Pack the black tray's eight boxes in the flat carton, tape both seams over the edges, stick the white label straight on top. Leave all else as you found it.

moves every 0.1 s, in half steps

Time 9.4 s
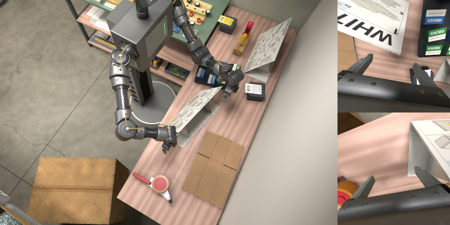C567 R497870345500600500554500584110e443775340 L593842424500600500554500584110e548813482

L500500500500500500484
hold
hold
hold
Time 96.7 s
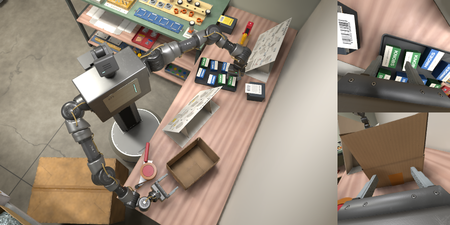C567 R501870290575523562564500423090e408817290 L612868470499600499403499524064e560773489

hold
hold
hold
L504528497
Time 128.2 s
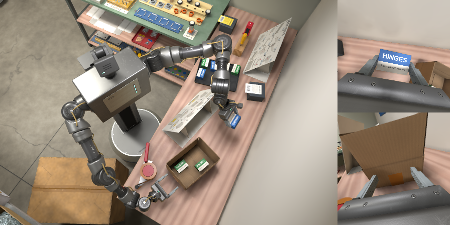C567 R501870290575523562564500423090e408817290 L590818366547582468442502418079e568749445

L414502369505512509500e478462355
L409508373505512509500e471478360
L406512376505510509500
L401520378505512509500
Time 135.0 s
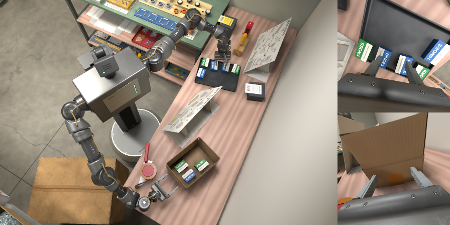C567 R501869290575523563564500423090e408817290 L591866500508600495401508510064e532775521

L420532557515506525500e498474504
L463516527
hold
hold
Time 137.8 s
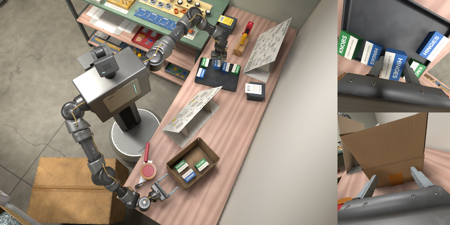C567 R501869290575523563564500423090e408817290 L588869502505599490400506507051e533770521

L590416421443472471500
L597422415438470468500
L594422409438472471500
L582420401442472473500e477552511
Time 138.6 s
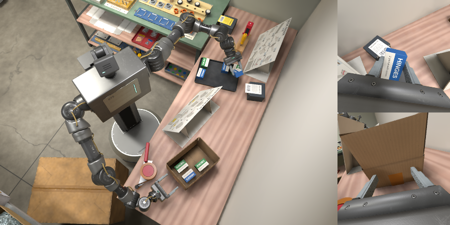C567 R501870290575523562564500423090e408817290 L614841466542567438410523463051e525786525

L510424357460486501500e514536484
L496430354465492503500e523528480
L482436355472496507500e534516474
L472442354478500509500e540508470
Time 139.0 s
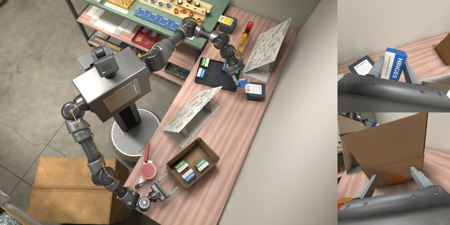C567 R501870290575523562564500423090e408817290 L614827435545551427412510453051e529791521

L462448356483502512500
L454452354487504514500
L447458355491506515500
L441462357494508517500e570458445
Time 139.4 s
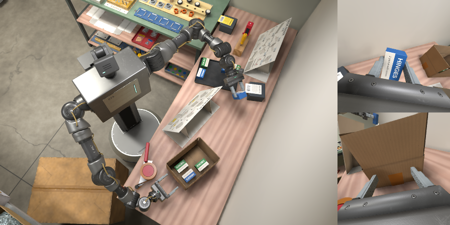C567 R501870290575523562564500423090e408817290 L605818408539549422411498455051e539787514

L436468359499510517500
L432470362502512519500
L426478366507512519500
L422482366510512520500
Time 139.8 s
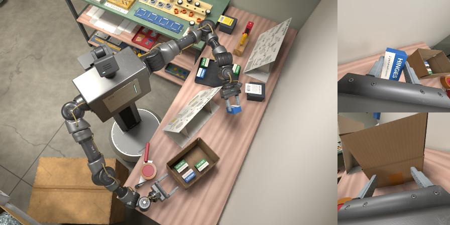C567 R501870290575523562564500423090e408817290 L592814382527555421409488461051e554776500

L416488368515512520500
L414492369517512521500e563410362
L410500371521512521500e551404345
L409504375526512521500
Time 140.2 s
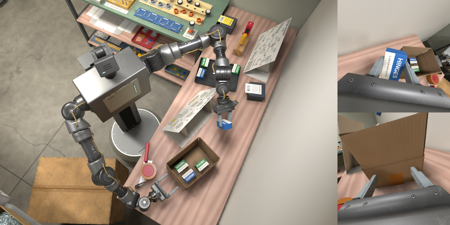C567 R501870290575523562564500423090e408817290 L576813358512567427408480466051e566759474

L404514380532510522500
L403522386538506522500
L404536395545500521500e484434294
L404548404551496519500e464446286
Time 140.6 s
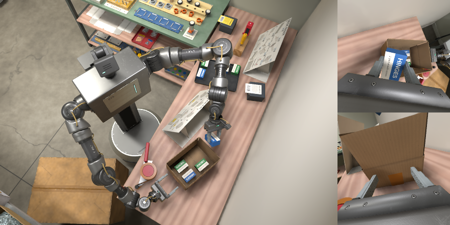C567 R501870290575523562564500423090e408817290 L557818337500585447410476462051e567745438

L412566423557490516500e446466291
L422578445559484510500e432492302
L438594471560476504500e424516318
L451606488557474500500e422540337
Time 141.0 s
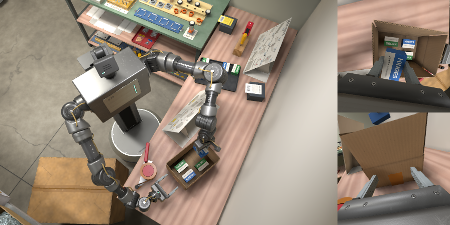C567 R501870289575523562564500423090e408817290 L543834327498598483417489445051e555742401

L468618498543478498500e440564374
L480630500528486498500e459582410
L492638503
L496638503e498608472
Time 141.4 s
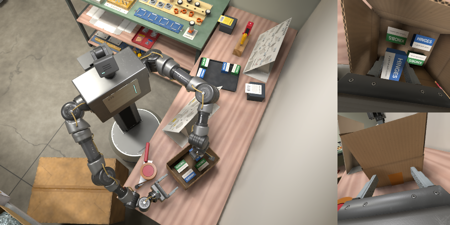C567 R501870289575523562564500423090e408817290 L540856327500600500422500437051e546756381

L496628509500500500500e505608489
L492612512e503594495
L492586512e498564499
L492560507
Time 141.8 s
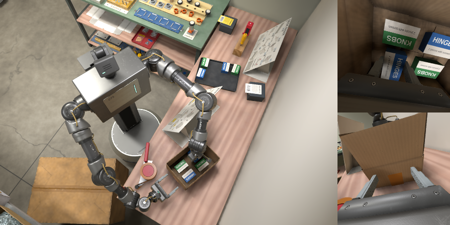C567 R501870289575523562564500423090e408817290 L539879329500600500422500437051e546773379

L495538506
L498522504500500500511
hold
L500502500
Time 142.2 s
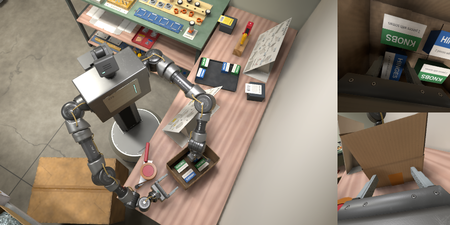C567 R501870290575523563564500423090e408817290 L538883329500600500422500437056e545778379

hold
hold
hold
L501446498
L502390496
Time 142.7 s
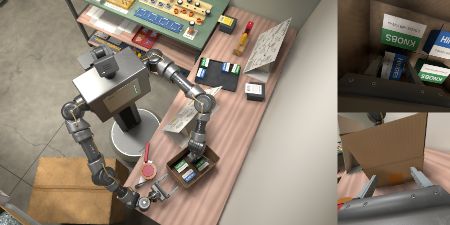C567 R501870290575523563564500423090e408817290 L538883329500600500422500437062e546776379

L505350494
L506350496
L517352497498498499500e506396529
L530356501496494498500e505400536
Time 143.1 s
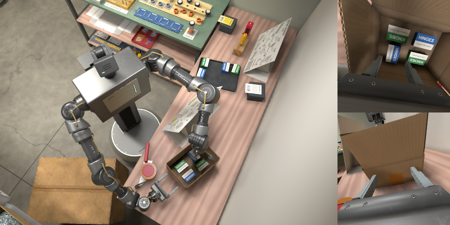C567 R501870290575523563564500423090e408817290 L540854328500600499422500437062e548757384

L553366514492488498500e517410557
L572380530488484497500
L593406557487482494500
L603432582488484492500
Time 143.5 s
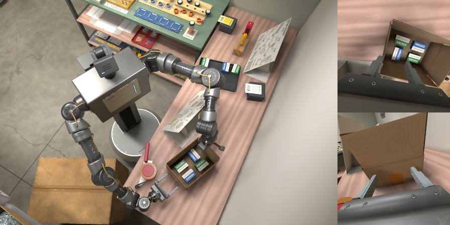C567 R501870289575523563564500423090e408817290 L550833332502600494427497431062e553742397

L609456602490486493500
L610470609492486494500
L605484616494488495500e539496629
L603490619494488495500e532502630
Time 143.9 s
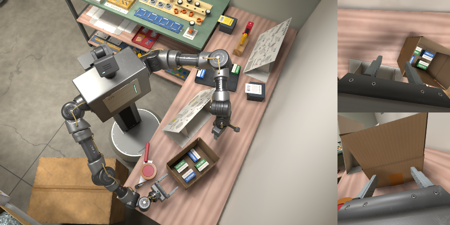C567 R501870290575523563564500423090e408817290 L570824350508599487434496425062e563740421

L599498624494490495500e525512629
L596504625494490495507e519522624
L595510627494490495500e512528621
L592512628496490494517e506536618
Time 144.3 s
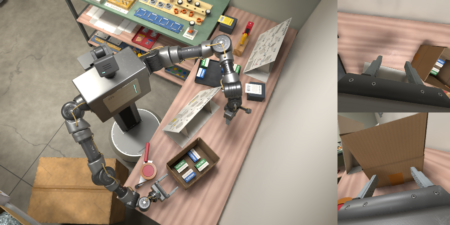C567 R501870290575523563564500423090e408817290 L591824376512598483440494420067e567743445

L590516629496492494500e503548612
L585518629496492494511
L584524632496492494500
L581526633496492494500
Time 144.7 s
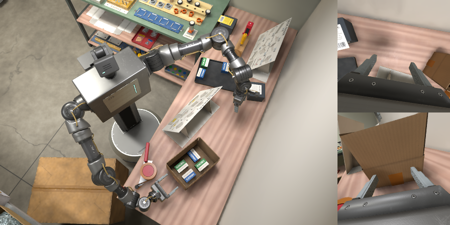C567 R501870290575523563564500423090e408817290 L608828400516597481444493418090e567752465

L577530636498492495500
L573532636498492495500
L568536638498492495500
L565540639498492495503
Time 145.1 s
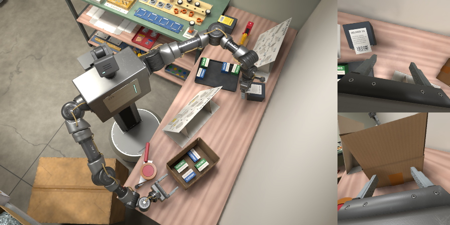C567 R501870290575523563564500423090e408817290 L623834426520596480448493415090e564761480

L558542640500492496500
L553546640500492496500
L544550642500490496500
L533556641502490496500
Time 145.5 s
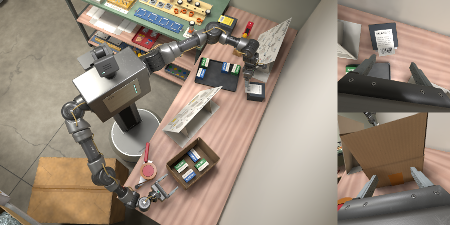C567 R501870290575523562564500423090e408817290 L633843452523595480452493412093e561768488

L519560642502490496500
L509564641504492497500
L486568637505492498500
L466572628506492496500
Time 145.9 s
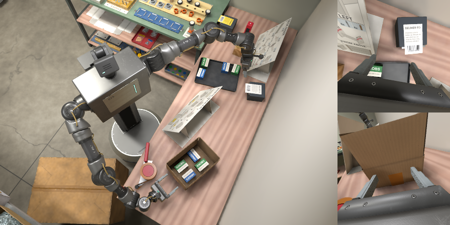C567 R501870290575523562564500423090e408817290 L636853476525595482456495410093e558774493

L444576624508490497500e449532575
L436574613507490499500
L452548574
L477522531
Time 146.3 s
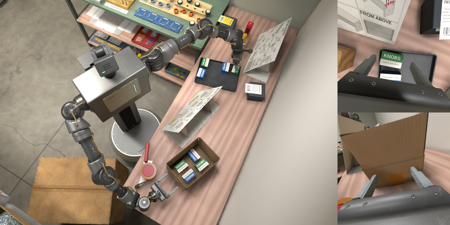C567 R501869290575523563564500423090e409817290 L625868500527596488462499407093e549779506

hold
hold
hold
hold
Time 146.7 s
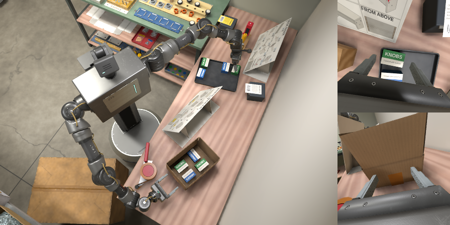C567 R501870289575523563564500423090e408817290 L625868500527596489462500407093e548779506

L500530500
L501558498
L499572497502502501500
L499562497500502500497
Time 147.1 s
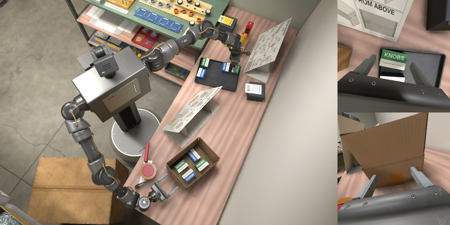C567 R501870290575523562564500423090e408817290 L625875500527596489462500407093e551779503

L498546499
L497532501500500500497
L498516499
hold
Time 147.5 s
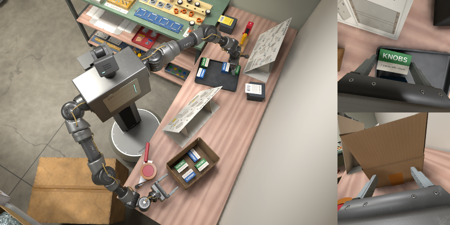C567 R501870290575523562564500423090e409817290 L625884500526596489461500408090e555779498

hold
L500498500498500499486
hold
hold
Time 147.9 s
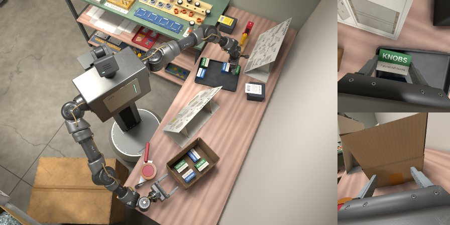C567 R501870290575523563564500423090e409817290 L625884500527596488461499408079e555779498

L500500500501500498495
hold
L500500500500500500500
hold
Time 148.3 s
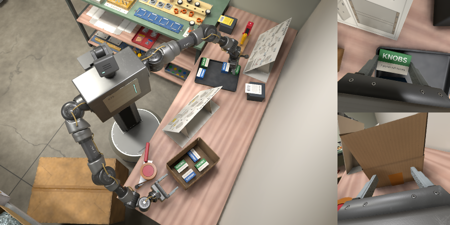C567 R501870290575523563564500423090e408817290 L625884500527596488461500408078e555779498

hold
hold
L503458495
Re501500498 L503416488499500497500e464486549
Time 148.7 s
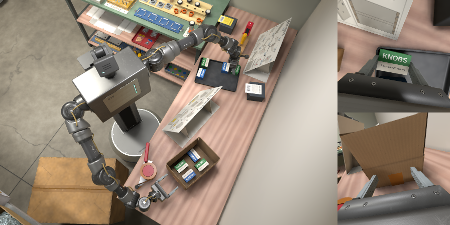C567 R501870290575523563564500423090e408817290 L625883500527596489462500408078e554779499

L507384461494504495500
L512378433491508491500
L519378398485510489500
L519394381485510489500
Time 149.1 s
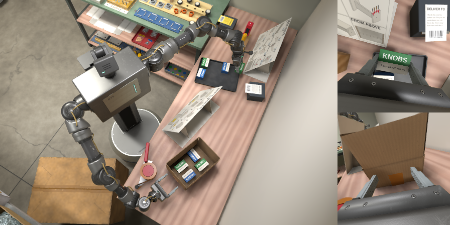C567 R501869290575523563564500423090e408817290 L627864491530594484459498409078e547775507

L512404375485510489500
L504410369486510491500
L492418368488510492500
L482424361487510494500
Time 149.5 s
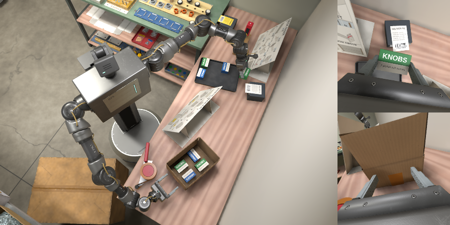C567 R501870290575523563564500423090e408817290 L628844465535590473452492412078e547774507

L474432357489510495500
L470436358491510496500
L465442358493510497500
L460448360492510498500
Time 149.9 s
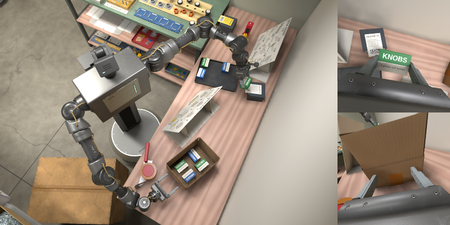C567 R501870290575523563564500423090e408817290 L622832438536587466447489416078e552773502

L455454357494510499500
L449458359496510500500
L446462357496510500500
Re500500500 L444466356496510500500e543476423
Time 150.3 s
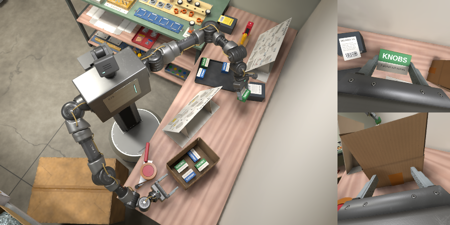C567 R501870290575523563564500423090e409817290 L614825415535585461442487419078e559771491

L441470357497510501500e542470416
L440472361498510499500e539466408
L433478360499510502500e536468400
L431482361499510502500
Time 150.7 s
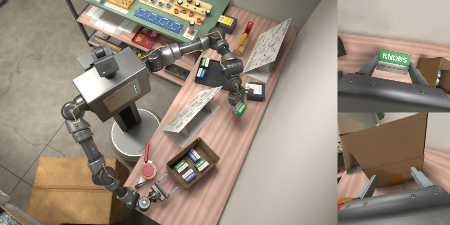C567 R501870290575523563564500423090e409817290 L601819385532585457437485424078e566765474

L429486360501512503500
L428492362502512501500
L424496365504510502500
L421500368503510504500e503476362
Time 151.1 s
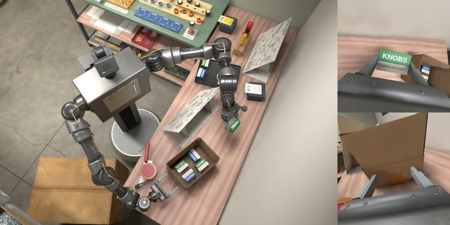C567 R501870290575523562564500423090e408817290 L589817362528586456432485428078e571760450

L417506370505510504500e493476360
L417512372507510503500
L412522377510510502500
L409534384513512501500
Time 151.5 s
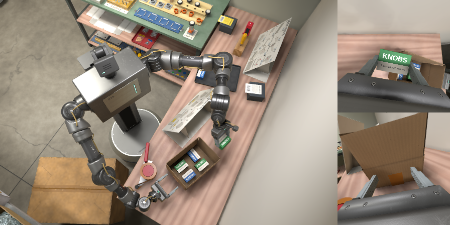C567 R501870290575523562564500423090e408817290 L571820335522588459428487432078e568757422

L407552401516512503500e456502364
L407568421519510502500e448504371
L415590447522508501500e445508386
L427614472524506500500e448526400
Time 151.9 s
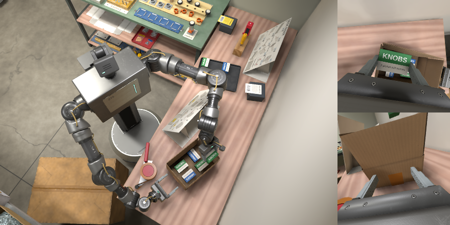C567 R501870290575523563564500423090e409817290 L554832319519593469423494436078e558758397

L451628490520504500500
L474638499
L496634498
L508622493
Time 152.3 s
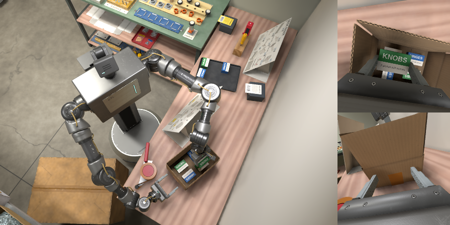C567 R501870289575523562564500423090e408817290 L547857317518596477422500437078e552770387

L511598490
L507572490
L505542494
L503526499500500500512
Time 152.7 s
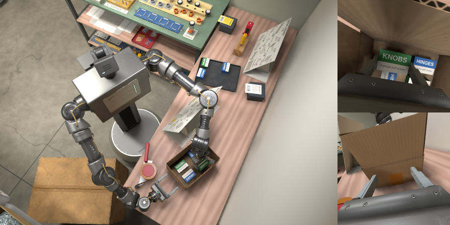C567 R501870289575523562564500423090e408817290 L549873316518596477422500437078e550780385

L502514501
hold
hold
hold
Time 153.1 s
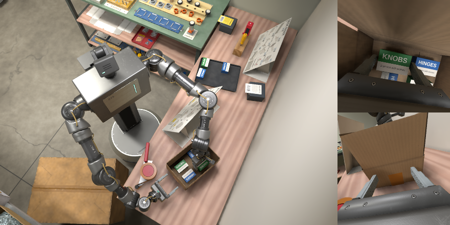C567 R501870290575523563564500423090e408817290 L549875316518596477422500437090e550782385

hold
L499490502
L498446504
L496396503
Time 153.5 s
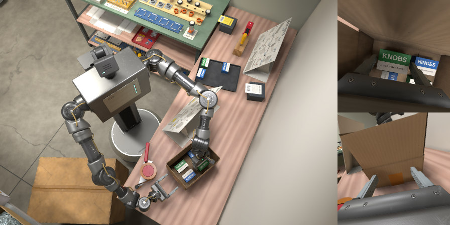C567 R501870290575523563564500423090e408817290 L549872316518596477422500437090e551780385

L496360505499500497500
L497352507495498496500
L504352506487496494500
L516352508478492490500
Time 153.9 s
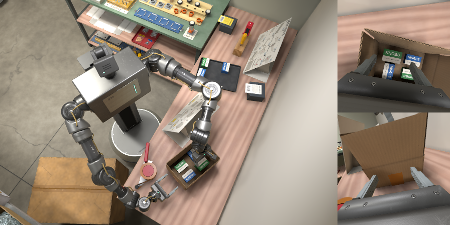C567 R501870290575523563564500423090e409817290 L549845317520594474423499436090e554764390

L535368530473490487500e529412574
L551390560474486485500e539424600
L567420593477484487500e546446623
L574440615479482488500
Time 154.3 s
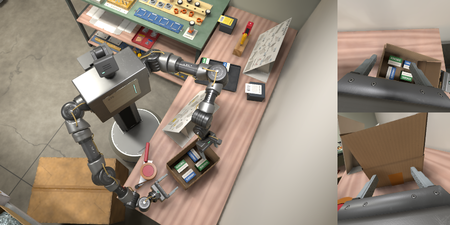C567 R501870290575523563564500423090e409817290 L557823326531586460428494431090e561750407

L577460627485484491500
L576474631487484494500
L575482632489484495500
L573490636492484494500
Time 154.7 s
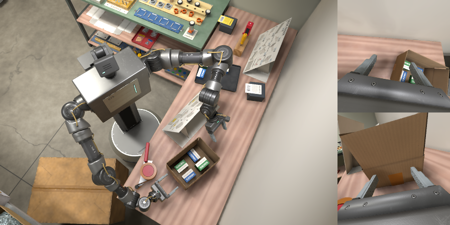C567 R501870290575523563564500423090e409817290 L572817350540580456435490424090e569751435

L571496640494484495500e504528656
L570502642495484497500e491534659
L566506642496486498500
L565512643496486498500
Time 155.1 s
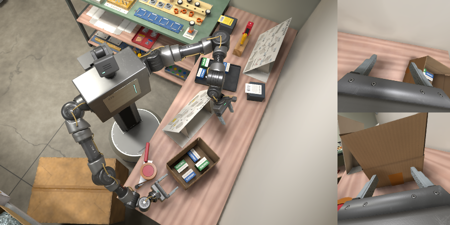C567 R501870290575523563564500423090e409817290 L584817373545578456442489419090e568758465

L561516642498486499500
L561520644498486499500
L556524644500488500500
L553528645502488501500
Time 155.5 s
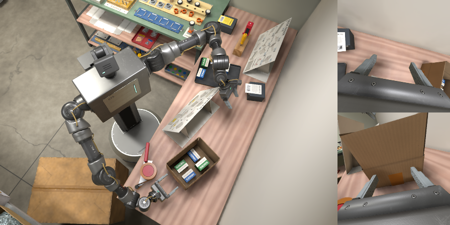C567 R501870290575523563564500423090e408817290 L597821403550577460450488414090e559769492

L549532645501488503500
L549534645503486504500e429556586
L543538644503488504500
L539544642504488506500
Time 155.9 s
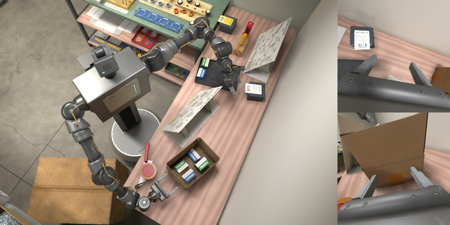C567 R501869290575523563564500423090e409817290 L607827431551578465457488411090e545780509

L534550644506490507500
L527552643507490508500e445530542
L520560646508490511500e450526536
L515564642510490511500e458520529
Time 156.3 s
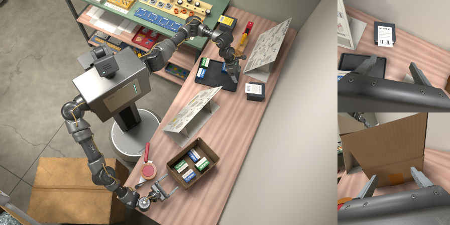C567 R501870290575523563564500423090e409817290 L612836454549582470462489408090e534786518

L505572639511492514500e465510523
L494576634513492515500e474506517
L481582630516492518500e481500513
L471590628517494521500e487498509
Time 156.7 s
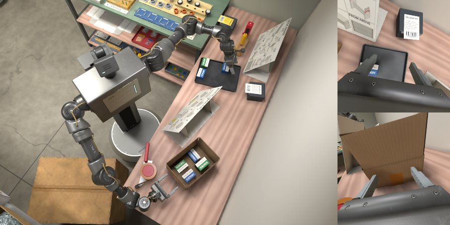C567 R501870290575523563564500423090e409817290 L612852483541589480469493405090e529788522

L462594623518494522500e496496505
L460592614518494522500e500498500
L470560577515496516500
L486526533
